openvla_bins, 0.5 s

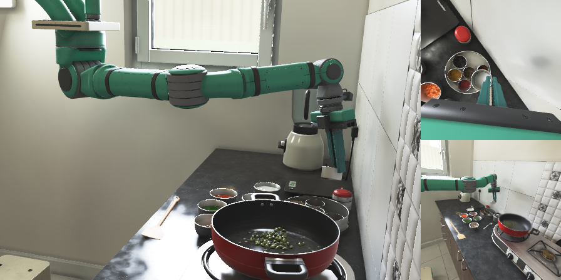R 366 80 1285, 16 98 12, 50 3 -87, 6. Camera 579, 3 -97 -25

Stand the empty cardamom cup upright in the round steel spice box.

145 167 172 184 140 107 0
